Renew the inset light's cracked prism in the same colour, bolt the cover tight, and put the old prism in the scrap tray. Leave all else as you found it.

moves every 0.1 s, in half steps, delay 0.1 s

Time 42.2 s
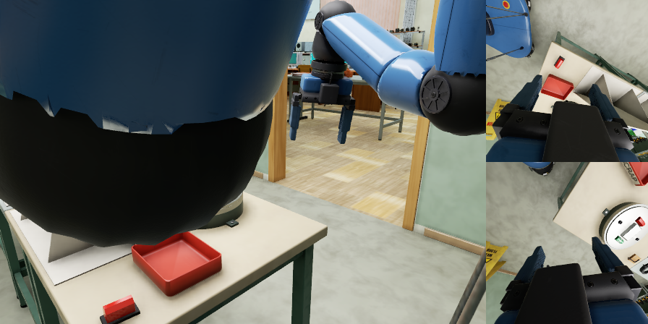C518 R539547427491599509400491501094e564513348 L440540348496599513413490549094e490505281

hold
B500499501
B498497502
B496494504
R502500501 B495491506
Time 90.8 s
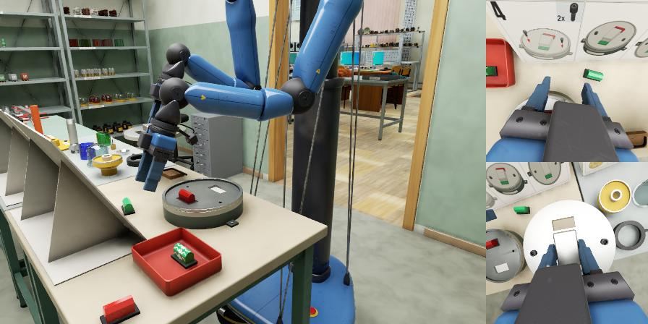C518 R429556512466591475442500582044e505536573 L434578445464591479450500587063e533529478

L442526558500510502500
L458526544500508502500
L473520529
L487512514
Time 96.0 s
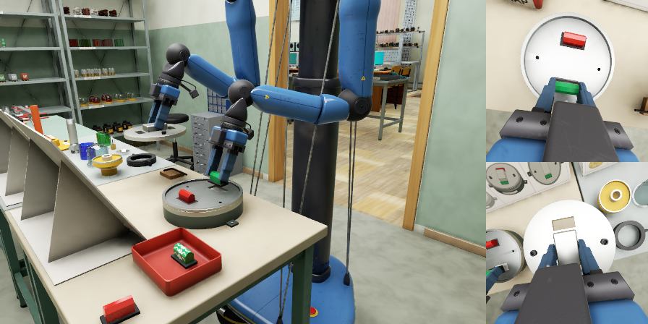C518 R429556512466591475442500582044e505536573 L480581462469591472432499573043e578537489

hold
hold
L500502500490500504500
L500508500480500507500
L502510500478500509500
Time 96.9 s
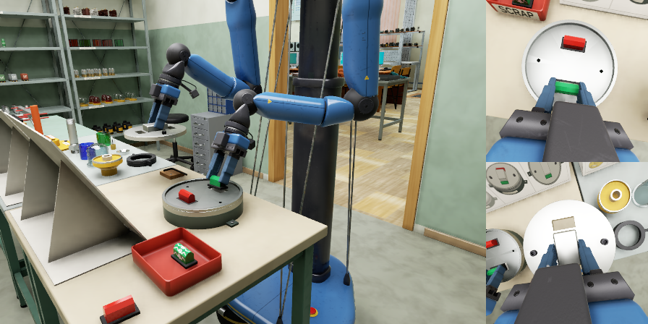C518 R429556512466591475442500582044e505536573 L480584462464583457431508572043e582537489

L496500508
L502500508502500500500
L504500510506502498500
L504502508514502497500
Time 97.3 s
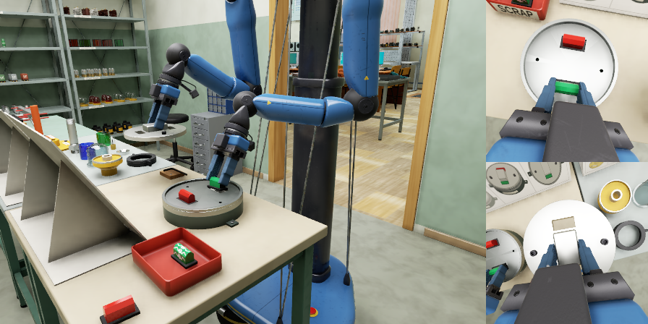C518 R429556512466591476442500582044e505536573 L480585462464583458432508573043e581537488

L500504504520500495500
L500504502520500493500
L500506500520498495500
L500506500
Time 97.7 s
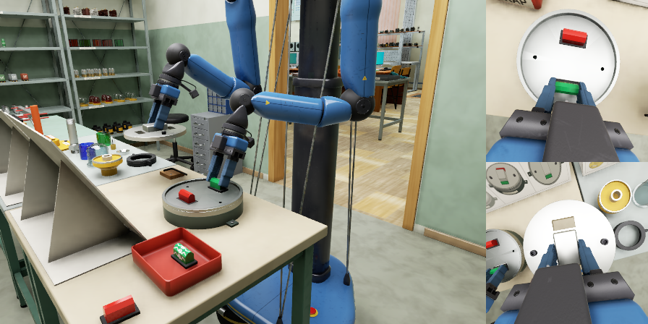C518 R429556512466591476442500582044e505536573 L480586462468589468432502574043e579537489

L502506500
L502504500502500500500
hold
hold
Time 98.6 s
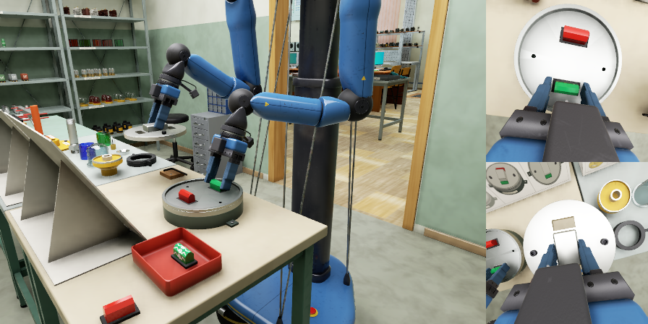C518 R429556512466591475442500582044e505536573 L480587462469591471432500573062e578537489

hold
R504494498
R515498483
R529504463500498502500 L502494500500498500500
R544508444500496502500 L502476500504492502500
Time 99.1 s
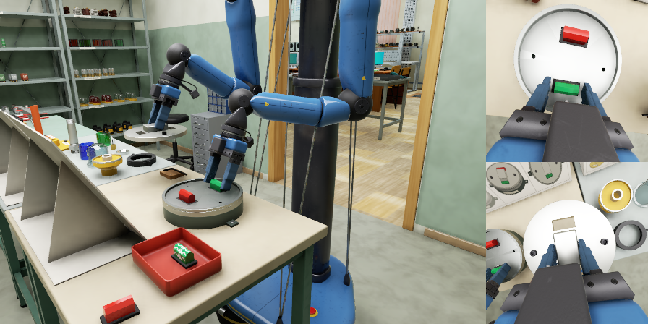C518 R431557509465591476442500582044e504536574 L480587462469591471432500573062e578537489

R553512432498494500500 L504452498508482504500
R557512424498494500500 L512434488510470506500
R559514422498494500500 L523426477512460508464
R561514422498492500500 L542444456514456511500
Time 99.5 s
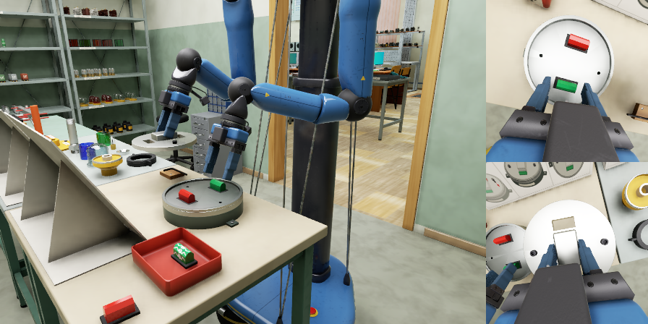C518 R441560496465590475440500580044e500537574 L481577461470591472423494563062e577537489

R561514422 L559468436514458511500
R561512422500494500500 L569484429512460508500
R559512422500494498500 L571488427510460508500
R559514422498494498500 L569490427510460508500
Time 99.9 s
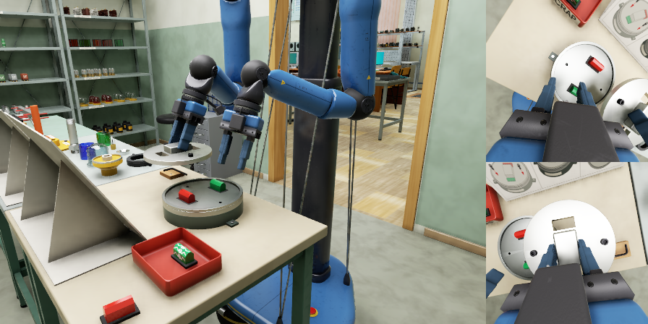C518 R454565478467590473437499577044e494538567 L493569448472592472408482534036e581537492

R557514424498494500500 L567492427510462508500
R553514430500494500500 L565492431510464508500
R547514438500494500500 L561492436508466506500
R534514455 L548494450506472504500
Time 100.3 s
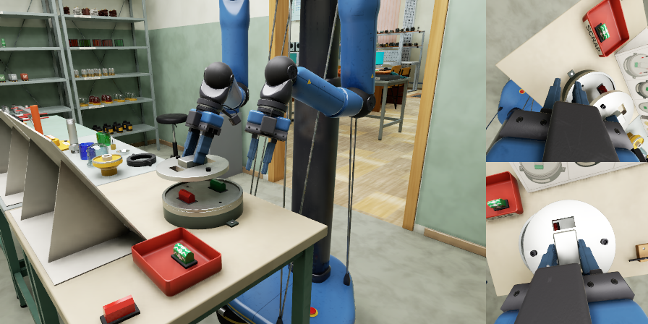C518 R466570461468591472433500575044e492537555 L508567432474592472404474504026e582537497

R521516475 L533496465504480504500
R510520488 L519498483
R504520496498498500500 L506498496
R502510500
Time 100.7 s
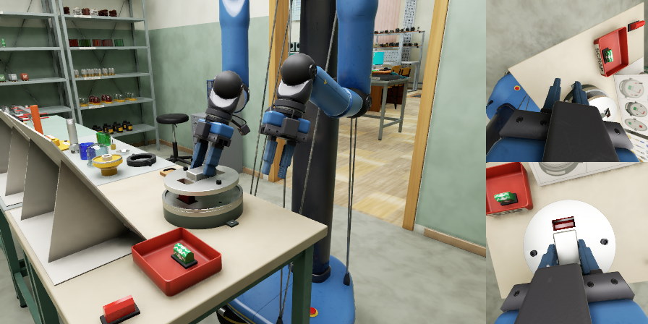C518 R472575454469591471432500574044e493537549 L515566424475593472405471488026e579537498

hold
hold
hold
hold
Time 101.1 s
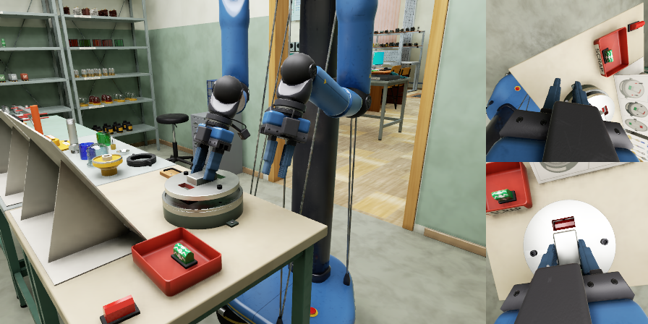C518 R472577454469591471432500573044e493537550 L515566424475593471405471489026e579537498

hold
hold
R500492502 L500500502
hold
L500498502
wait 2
R502502502
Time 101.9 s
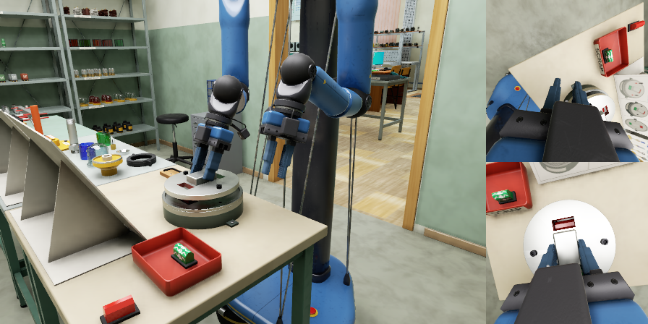C518 R472577454469591471432500573044e493537550 L515566424475593471405471489026e579537498

R502512504
R502516504500500502500
R502514502
R502512500
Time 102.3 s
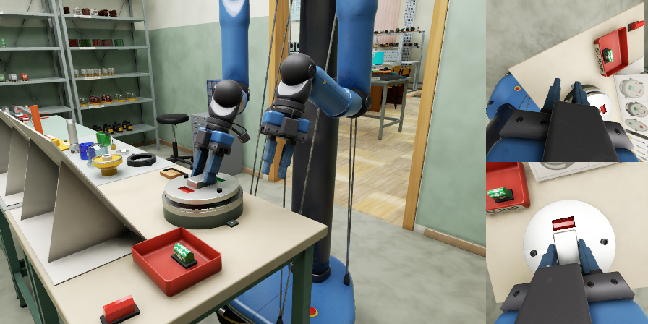C518 R472580454469590471432500573044e493537550 L515566424475593471405471489026e579537498

R502510500
hold
R502496502
hold
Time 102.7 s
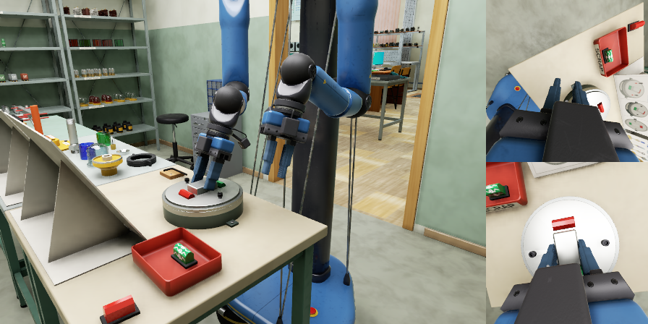C518 R472584454469590471432500573044e493537551 L515566424475593471405471489026e579537498

hold
hold
R500498500500500500518
hold
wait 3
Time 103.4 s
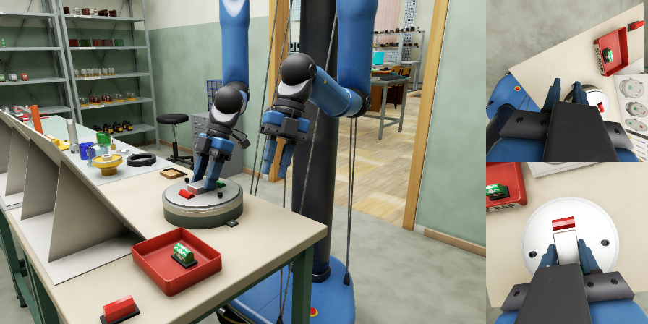C518 R472584454469590471432500573052e493537550 L515566424475593471405471489026e579537498

hold
hold
R500500502
R500486502502494502500
R500464502506482506500
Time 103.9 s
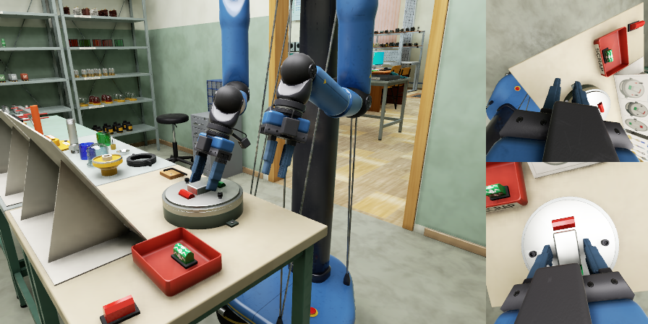C518 R472583454469590471431500573062e493537551 L515566424475593471405471489026e579537498

R495450514512468512500
R487446535515452519500
R477466563517444521460 L488502512502500498497
R473494583517446521460 L467504529504504496500
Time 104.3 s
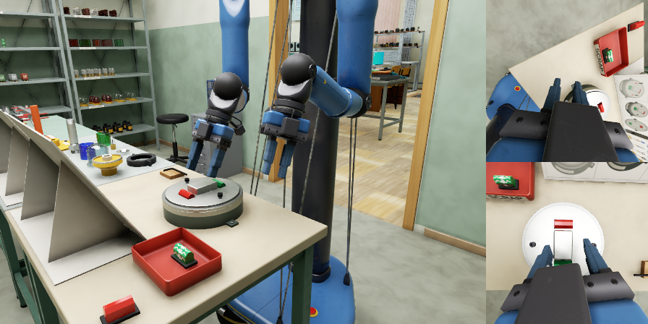C518 R470574458468590470417488554062e493537553 L515566424475593471405471489026e579537498

R468514595517448521460 L444508544506508494500
R466518597517448521500 L428510555508508492500
R466518597519450523500 L420514561510510490500
R466518597519450523467 L417514563510510490500
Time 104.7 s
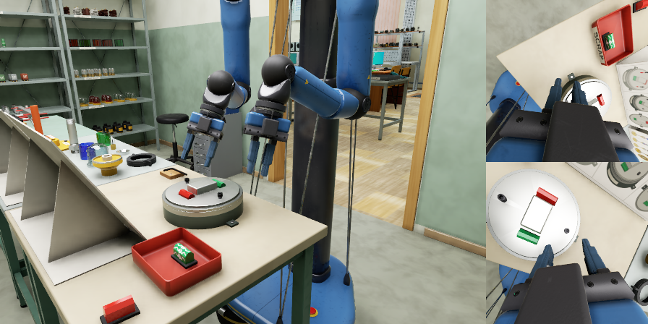C518 R464575477467589468406470514050e495537574 L504568433478595476403476491023e577537493

R466518595517450521500 L417512565510510492500
R468518597517450521500 L417512565510510492500
R470516595517450523500 L417512565512512492500
R470516591517452523500 L417512565512512492500
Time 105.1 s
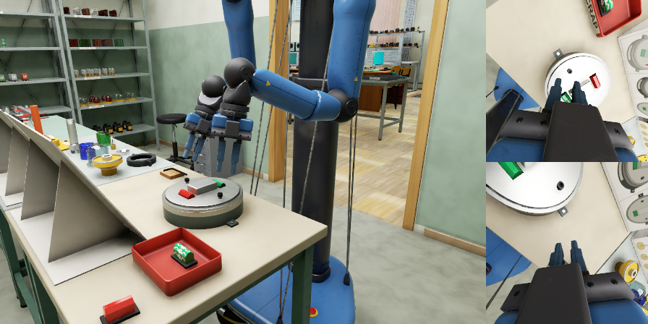C518 R456579499465588467414456473017e504532593 L486571447484597484401483497023e565537486

R473514577515460519500 L417512563512510492500
R480510557513470515500 L420512561512510492500
R489506534508482510500 L432514551510510494500
R495502514504492504500 L450520538508506494500
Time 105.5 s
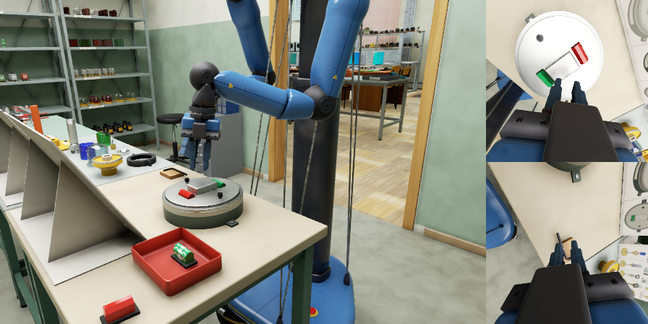C518 R451582516464587466434450444017e521526599 L468574461490599494401490504023e549535483

L469524525506504492500
L483528513504502492500
L494530506502502492500
L500530502502500492500
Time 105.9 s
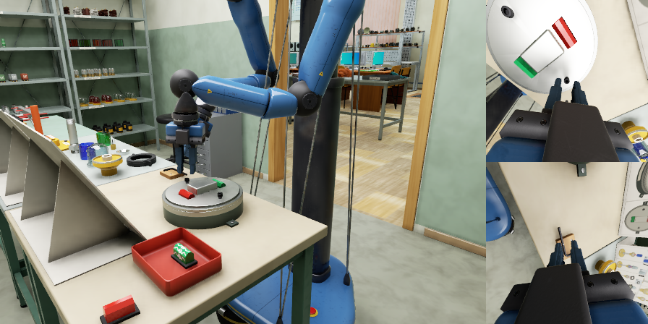C518 R450582518464587466437450441017e523525599 L460579467496600499400496507023e540532483

R500500500 L504522500502500494477
L502512500
L500504500500526500500
L500500500500574500500
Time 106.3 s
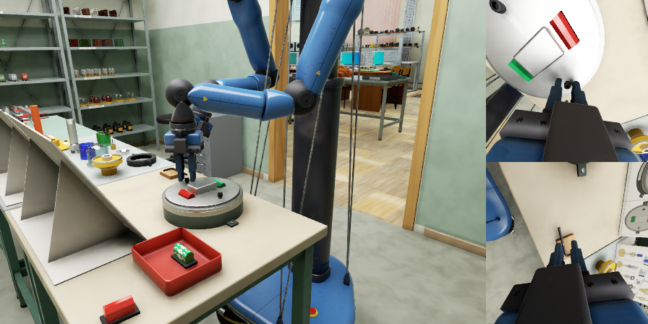C518 R450582518464587466437450441017e523525598 L460584467500600500401500510012e538531482

L500500500500606500500
L500500500500616500500
L500500500500618500500
L500500500500616500500
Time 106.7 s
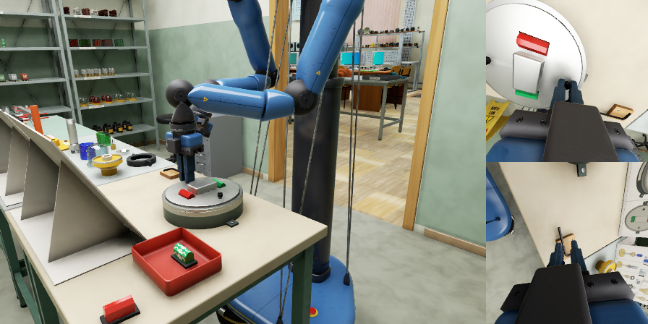C518 R450582518463587466437450441017e523525598 L460584467500600500429500571012e538531482

L500500500500590500510
L498500502500542500503
L498500502500510500500
hold
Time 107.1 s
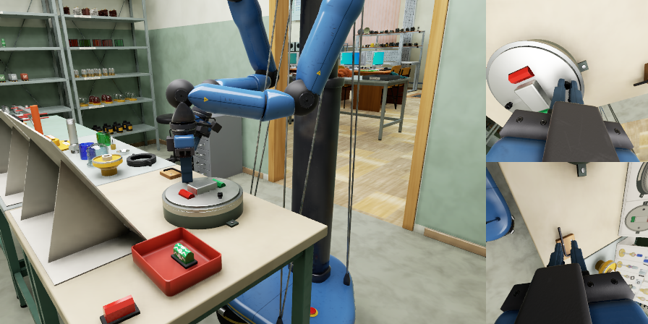C518 R450582518463587466437450441017e523525598 L460584467500600500485500599012e538531482

hold
hold
hold
hold
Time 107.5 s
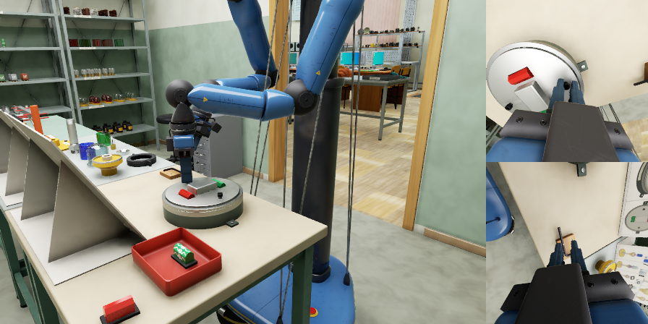C518 R450582518464587466437450441017e523525599 L460584467500600500485500599015e538531482

hold
R500500500
R500502500
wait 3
L502500496
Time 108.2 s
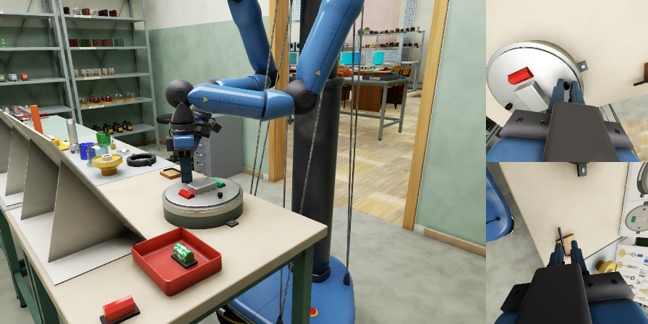C518 R450582518464587466437450441017e523525598 L460584467500600500485500599015e538531482

L504500492
L516498495
L528498501
L524500509
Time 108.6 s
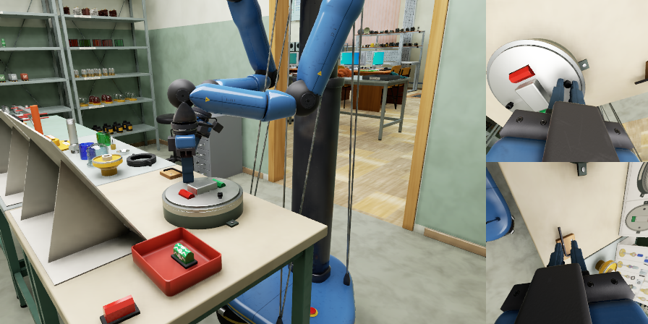C518 R450583518464587466436450441017e523525599 L461584467500600500485500599015e539532482

L505502514
L470500507
R498500500 L444500498
L454500490
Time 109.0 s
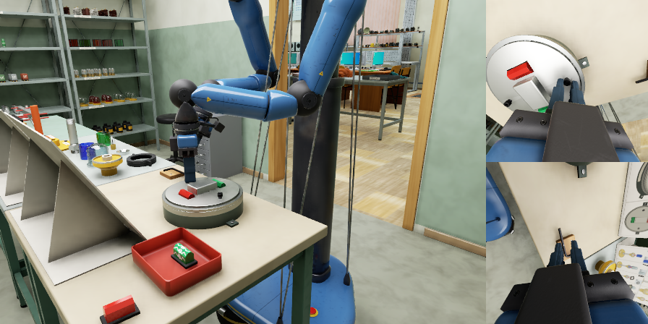C518 R451582517463587466437450441017e523525598 L460584468500600499484501599016e540532483

L487500487
L528500495
L556498504
L546498512
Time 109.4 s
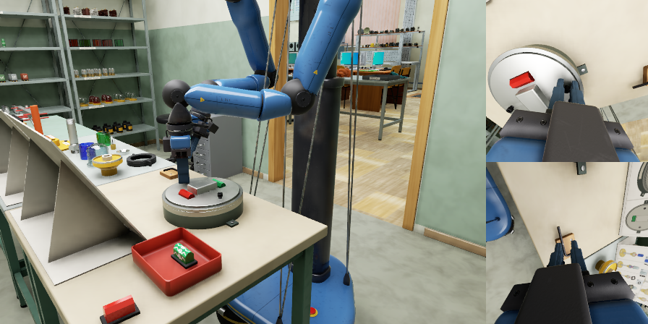C518 R450583518464587466436450441017e523525598 L461584467500600500485500599015e540532482

L511500514
L468500507
L442502498
L450500490
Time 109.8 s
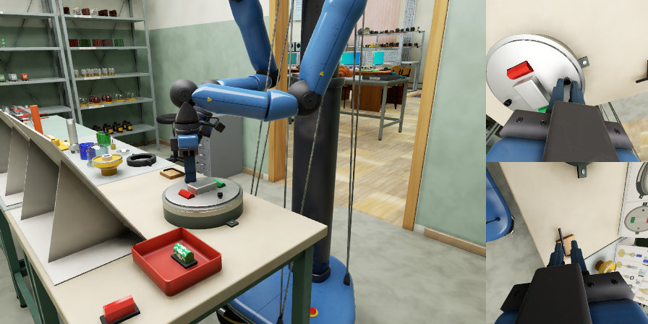C518 R451582517463587466437450441017e523525598 L461585468500600499484501599015e540532483

L485500487
L528498495
L558498506
L548498512
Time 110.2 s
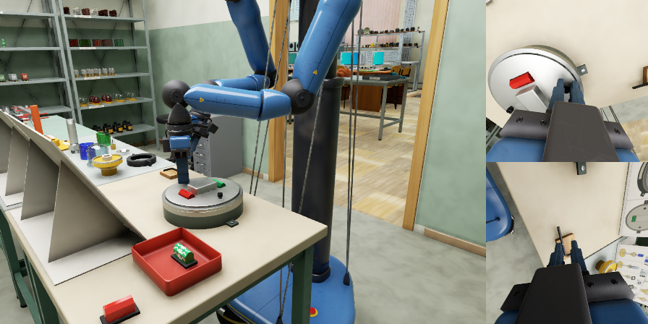C518 R449583518464587466436450441017e523525598 L459585467500600500485500599015e537531482

L513500515
L468502507
L442502496
L450502490
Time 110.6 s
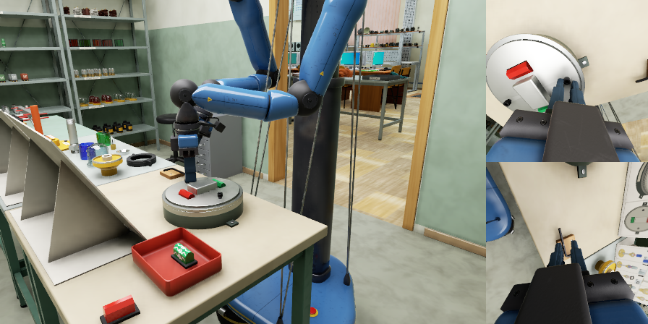C518 R451582517463587466437450441017e523525598 L461585468500600499484501599016e540532483

L485500487
L528498495
L558498506
L548498512
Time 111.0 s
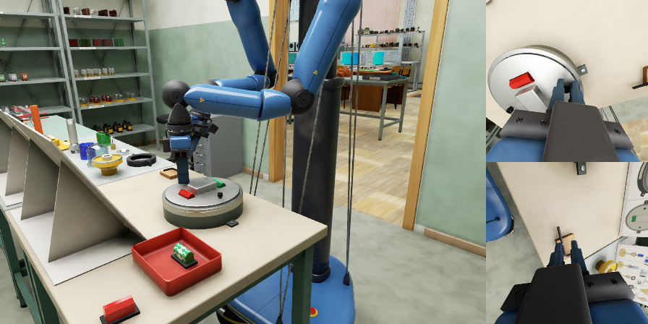C518 R449583518464587466436450441017e523525598 L459585467500600500485500599015e537531482

L511500514
L468500507
L442502496
L450500490
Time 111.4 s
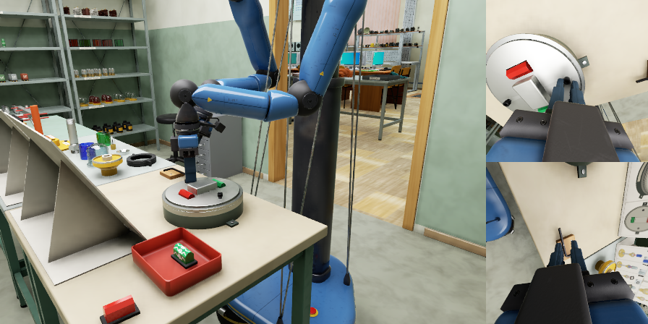C518 R451582517463587466437450441017e523525598 L459585467500600499484501599015e537531482

L485500487
L528498493
L558498504
L548500512
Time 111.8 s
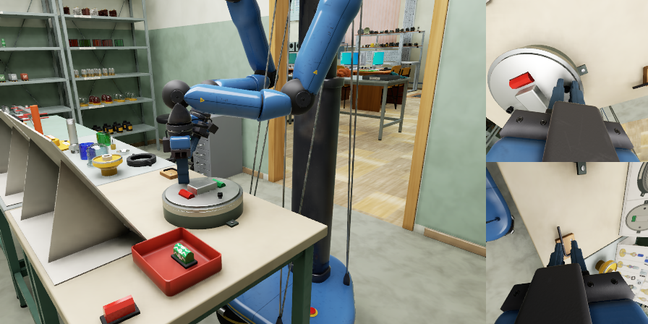C518 R449583518464587466436450441017e523525598 L459585467500600500485500599015e537531482

L511500516
L468500507
L442500496
L448500490
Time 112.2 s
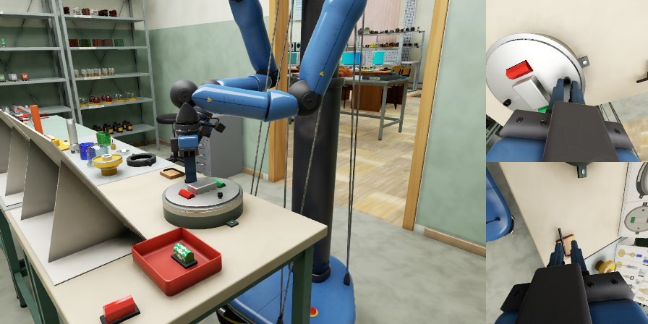C518 R451582517463587466437450441017e523525598 L461585468501600499484501599016e540532483

L483500487
L528498495
L558498504
L546500512
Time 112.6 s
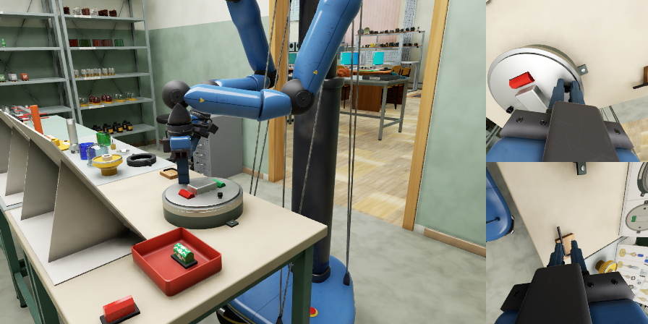C518 R449583518464587466436450441017e523525598 L460585467500600500485500599015e537531482

L511500516
L468500509
L442500496
L448500488
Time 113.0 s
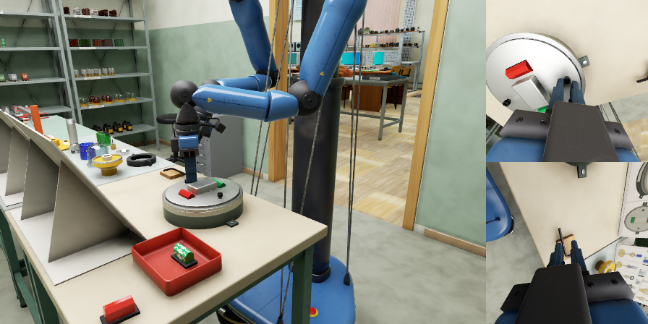C518 R451582517463587466437450441017e523525598 L461585468500600499484501599016e540532483

L485500487
L528498495
L556498504
L548500512
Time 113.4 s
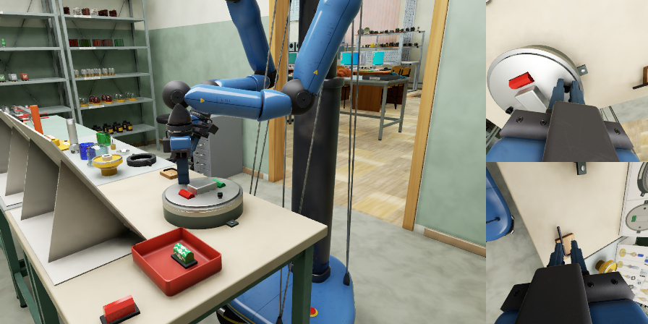C518 R449583518464587466436450441017e523525598 L459585467500600500485500599015e537531482

L515500515
L484500509
L468500501
L472500497
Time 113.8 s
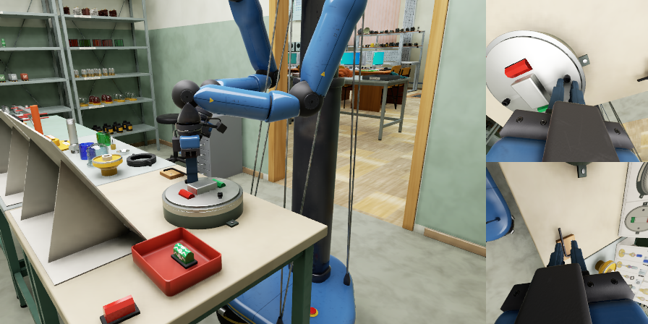C518 R451582517463587466437450441017e523525598 L463585468501600499484501599016e541532483

L482500495502510502485
L494498498502548502500
L500498500500588502500
L502500500500606500500
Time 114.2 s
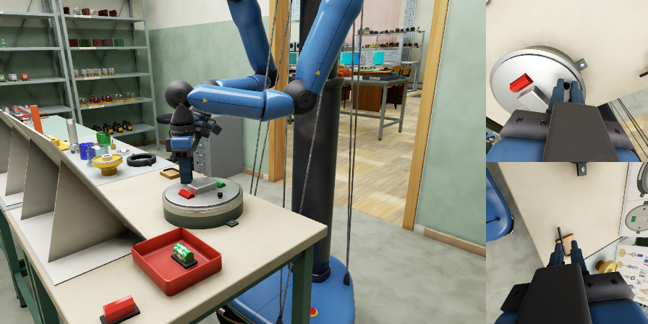C518 R450582518464587466437450441017e523525598 L460585467500600500520500598015e538531482

L500500500500608500500
L500500502500608500500
L500500504500600500500
L500500502500564500500
